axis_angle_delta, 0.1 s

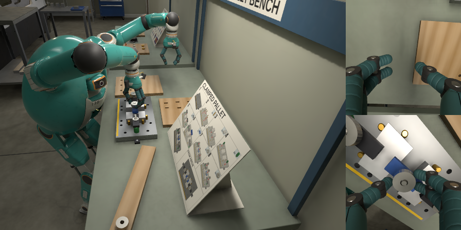R 349 -24 93, 0 0 -100, 95 -30 0, 33, tips 0 -25 146, 12 24 147, -12 24 147. L 418 345 176, -1 0 -100, -90 -44 1, 36, tips 0 28 146, 12 -26 146, -12 -26 147. Base. Camera 769 -869 663, -21 80 -56, 96 28 3

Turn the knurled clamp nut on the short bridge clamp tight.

right position: 0.0 -0.1 0.0; rotation: 0.00 0.00 1.00 27.5; gripper: 3.9; thumb: 0.0 -0.3 0.0; index: 0.0 0.4 0.0; middle: 0.0 0.3 0.0
left position: 0.0 0.0 0.0; gripper: 3.7; thumb: 0.0 0.0 0.0; index: 0.0 0.0 0.0; middle: 0.0 0.0 0.0
base: 0.0 0.0 0.0
